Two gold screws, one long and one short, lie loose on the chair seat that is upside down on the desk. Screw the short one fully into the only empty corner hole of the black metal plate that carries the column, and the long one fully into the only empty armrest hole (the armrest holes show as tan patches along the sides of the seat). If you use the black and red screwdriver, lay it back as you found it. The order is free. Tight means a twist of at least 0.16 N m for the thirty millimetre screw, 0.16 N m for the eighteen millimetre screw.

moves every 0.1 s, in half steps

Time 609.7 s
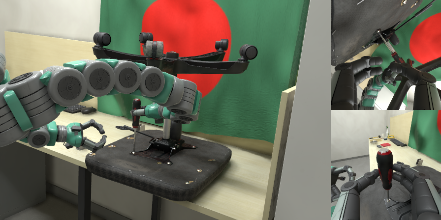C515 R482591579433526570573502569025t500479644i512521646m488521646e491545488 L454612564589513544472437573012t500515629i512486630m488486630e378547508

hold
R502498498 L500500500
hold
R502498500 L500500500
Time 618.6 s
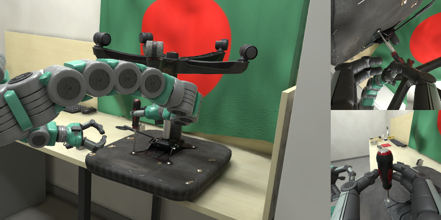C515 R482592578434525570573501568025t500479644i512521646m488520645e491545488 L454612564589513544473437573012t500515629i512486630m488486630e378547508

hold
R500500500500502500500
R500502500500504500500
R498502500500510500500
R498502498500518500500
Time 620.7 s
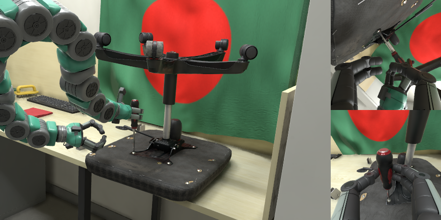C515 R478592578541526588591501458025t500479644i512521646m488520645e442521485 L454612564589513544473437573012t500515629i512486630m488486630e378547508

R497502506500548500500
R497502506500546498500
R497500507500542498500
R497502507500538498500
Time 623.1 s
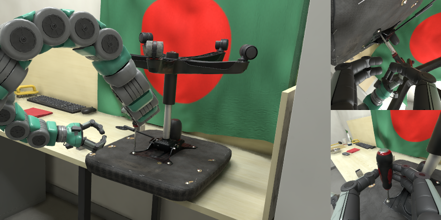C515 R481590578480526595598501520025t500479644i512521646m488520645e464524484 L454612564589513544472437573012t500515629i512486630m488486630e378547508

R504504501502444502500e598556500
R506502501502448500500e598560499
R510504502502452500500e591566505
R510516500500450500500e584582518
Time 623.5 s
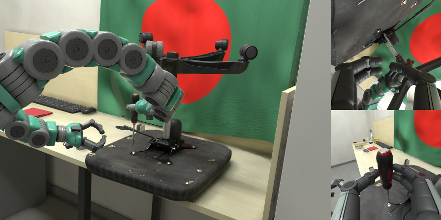C515 R480587580455525586588501547025t500479644i512521646m488520645e479531484 L454612564589513544472437573012t500515629i512486630m488486630e378547508

R525542488496450499500e586604527
R521534488496464499500e559580520
R499508496e523536507 L500500500
hold
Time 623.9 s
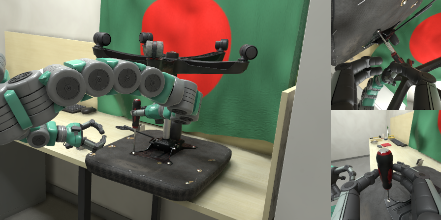C515 R482592579434526570573502569025t500479644i512521646m488520645e491545488 L454612564589513544472437573012t500515629i512486630m488486630e378547508

R500496500 L500498498
L500500500
R500500500
R500502500
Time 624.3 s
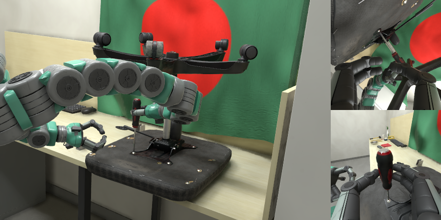C515 R482591579434526570573501568025t500479644i512521646m488520645e491545488 L454612563589513544473437573012t500515629i512486630m488486630e378547508

R500502500
R500502500
hold
hold
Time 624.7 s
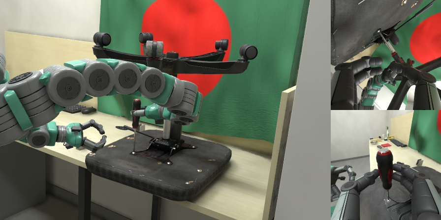C515 R482592578434525570573501568025t500479644i512521646m488520645e491545488 L454612564589513544473437573012t500515629i512486630m488486630e378547508

hold
R500502500500502500500
R498502500500504500500
R498502500500510500500
R498500498500518500500
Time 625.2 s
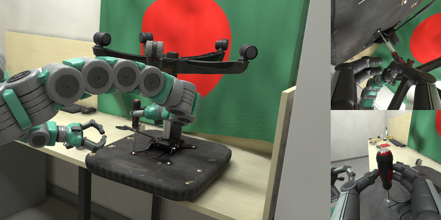C515 R482592578436525572575501566025t500479644i512521646m488520645e490544487 L454612564589513544473437573012t500515629i512486630m488486630e378547508

R496500497500526500500
R494500497498530500500
R494500497498536500500
R493500497500542500500
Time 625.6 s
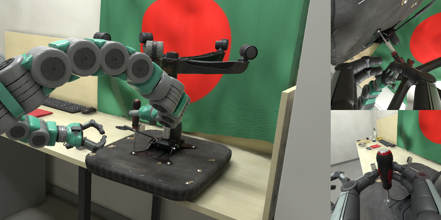C515 R482592578453525584587502549025t500479644i512521646m488520645e481534484 L454612564589513544473437573012t500515629i512486630m488486630e378547508

R491500496500546498500
R491500496498550498500
R492498498498554500500
R490498500500556500500t500527487m500479491
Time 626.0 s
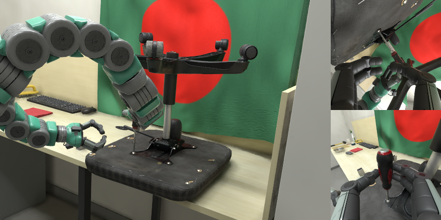C515 R481592578485525596599501515025t500479644i512521646m488520645e469526477 L454612564589512544473437573012t500515629i512486630m488486630e378547508

R488500500498552500500
R485502501498546500500
R487500504498542500500
R489502504498540500500
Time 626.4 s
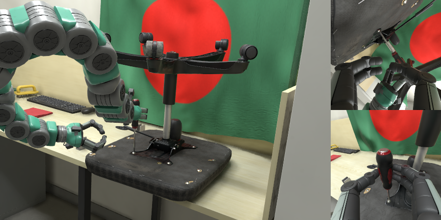C515 R479592578514525596599502485025t500479644i512521646m488520645e460526472 L454612563589513544473437573012t500515629i512486630m488486630e378547508

R493502503498540500500 L500500500
R497502504498542500500
R499502506500546500500
R497504506500548498500
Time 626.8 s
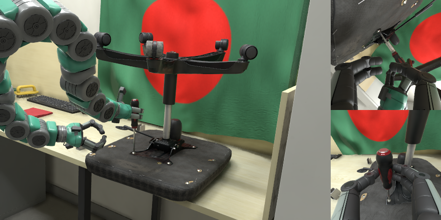C515 R478592578544526586589502454025t500479644i512521646m488521645e443521484 L454612564589512544473437573012t500515629i512486630m488486630e378547508

R497502506500550498500
R498502508500548500500
R498502508500542500500
R499502506500536498500
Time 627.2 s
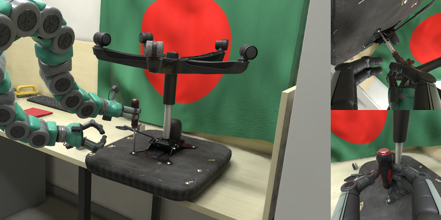C515 R477592579569526568570502429025t500479644i512521646m488520645e425519499 L454612563589513544473437573012t500515629i512486630m488486630e378547508

R499502506500530498500
R501502506500524498500
hold
R506500503
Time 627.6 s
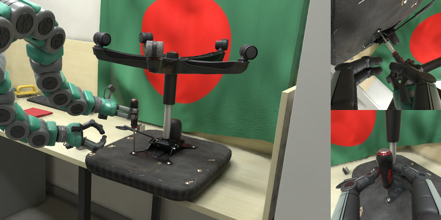C515 R477592579578526557559501419025t500479644i512521646m488520645e417521506 L454612563589513544473437573012t500515629i512486630m488486630e378547508

R508494502500500500500
R508490502500494500500
R508488500500482498500
R511488498500468498500
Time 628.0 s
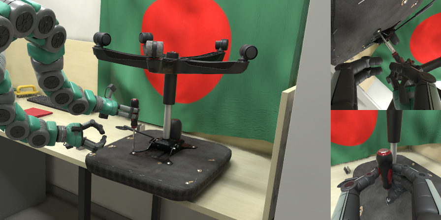C515 R477591579575526560562501422025t500479644i512521646m488520645e420519503 L454612564589513544473437573012t500515629i512486630m488486630e378547508

R511490496502456498500
R513492496502448498500e579492430
R511494494500444500500e575492437
R511496494500446500500e578496444
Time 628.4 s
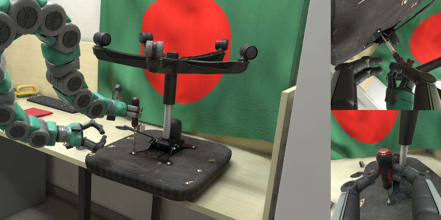C515 R478590579551525582585501447025t500479644i512521646m488520645e433518491 L454612564589513544473437573012t500515629i512486630m488486630e378547508

R511496494500446500500e584502447
R513496496500446500500e583506459
R515496497500444500500e578510474
R515498499502444500500e573516492
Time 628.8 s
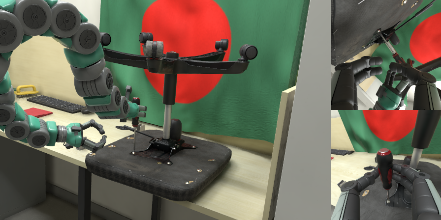C515 R479590578523526594597501476025t500479644i512521646m488520645e449518483 L454612563589513544473437573012t500515629i512486630m488486630e378547508

R511502498500444500500e573522502
R511500498500444500500
R510502500500442500500
R506502501502440502500
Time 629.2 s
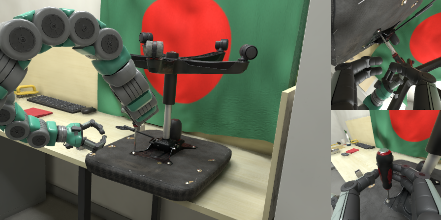C515 R481590578482526595598501519025t500479644i512521646m488520645e464523484 L454612563589513544473437573012t500515629i512486630m488486630e378547508

R504504503502444502500e595556504
R506502501502448500500e594558500
R510504502502452500500e588564507
R513514498500450500500e584580518
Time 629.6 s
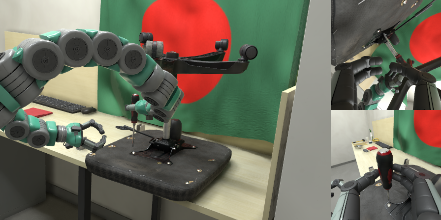C515 R480586580452524584587501549025t500479644i512521646m488520645e479531484 L454612564589513544473437573012t500515629i512486630m488486630e378547508

R524536490496450499500e584600528 L500500500
R516526491496464499500
L500500502
R498498502
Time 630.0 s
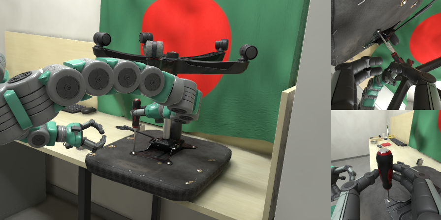C515 R482591579433527570573502569025t500479644i512521646m488520645e491545488 L454612564589513544472437573012t500515629i512486630m488486630e378547508

L500500498
R500498498
L500500502
hold
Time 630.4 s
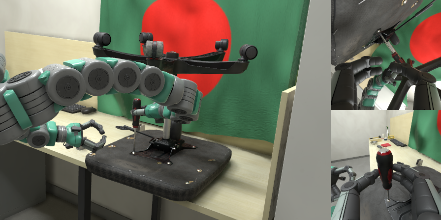C515 R482591578434526570573502568025t500479644i512521646m488520645e491544488 L454612563589513544473437573012t500515629i512486630m488486630e378547508

hold
R500498500
hold
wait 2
R496498501500514500500
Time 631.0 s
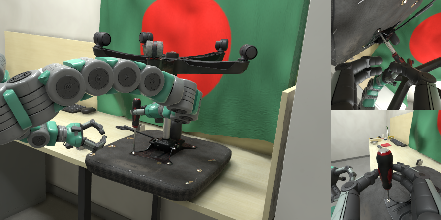C515 R482591579434526571574502568025t500479644i512521646m488520645e491544488 L454612564589513544473437573012t500515629i512486630m488486630e378547508

R493498503498530500500
R492500500498540500500
R493504497498538500500
R493504495498534500500
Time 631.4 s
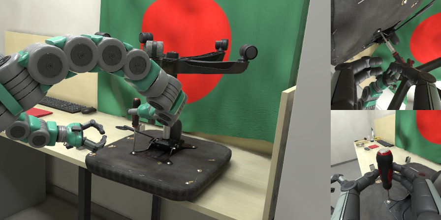C515 R481591579455526585589502546025t500479644i512521646m488520645e481533484 L454612564589513544473437573012t500515629i512486630m488486630e378547508

R494500497498526500500
R496502499498514500500
hold
hold
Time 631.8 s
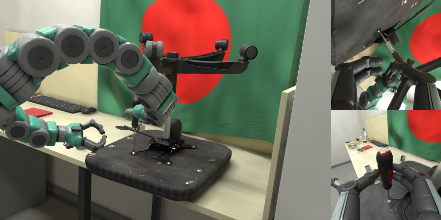C515 R481591579463527589592502538025t500479644i512521646m488520645e476529482 L454612564589513544473437573012t500515629i512486630m488486630e378547508

R500498500498500500500
hold
R502500500500498500500
R504500499500494500500
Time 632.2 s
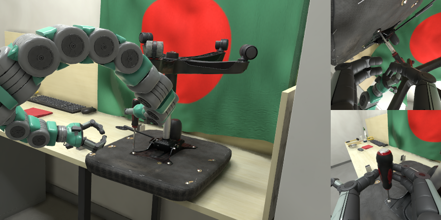C515 R481591579462527588592502539025t500479644i512521646m488520645e476529482 L454612564589513544473437573012t500515629i512486630m488486630e378547508

R502500498500492500500
hold
hold
R500500500
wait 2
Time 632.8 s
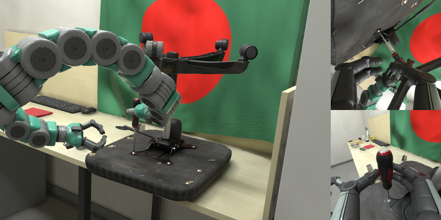C515 R481591578460527587591502541025t500479644i512521646m488520645e477530483 L454612564589513544473437573012t500515629i512486630m488486630e378547508

hold
R500502500
hold
hold
R500500498
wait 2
R500500502
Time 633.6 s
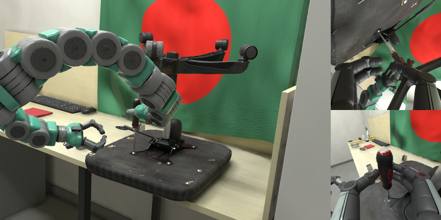C515 R481591578460527587591502541025t500479644i512521646m488520645e477530483 L454612564589513544473437573012t500515629i512486630m488486630e378547508

hold
hold
hold
R500498500
R500498502
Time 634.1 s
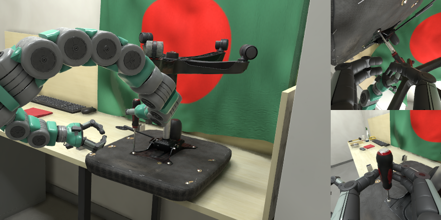C515 R481591578459527587591502541025t500479644i512521646m488520645e477530483 L454612564589513544473437573012t500515629i512486630m488486630e378547508

hold
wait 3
R500502500
R500504500
R500504500
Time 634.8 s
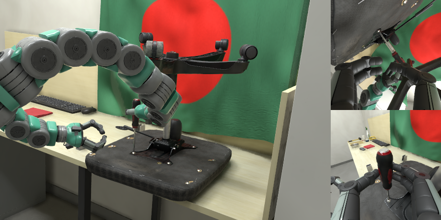C515 R481592579459527587591502541025t500479644i512521646m488520645e477531483 L454612564589513544473437573012t500515629i512486630m488486630e378547508

hold
Rt500528487m500479492
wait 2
R500502498502502500500
R498504498502504500500
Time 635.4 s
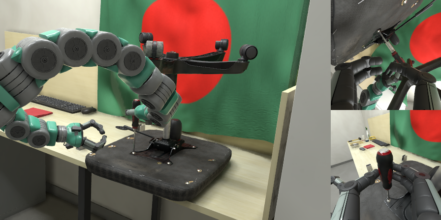C515 R481592579460527588591502541025t500479644i512521646m488520645e477531483 L454612564589513544473437573012t500515629i512486630m488486630e378547508

R498504498500510500500
R498502500500516498500
R496502499500522500500
R494502499500528500500
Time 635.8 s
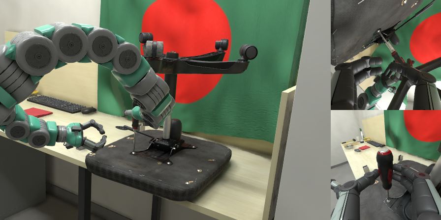C515 R481592578469526591595502531025t500479644i512521646m488520645e474529481 L454612564589513544473437573012t500515629i512486630m488486630e378547508

R494500499500534500500
R494500499498540500500
R494498501498544500500
R492500500500548500500
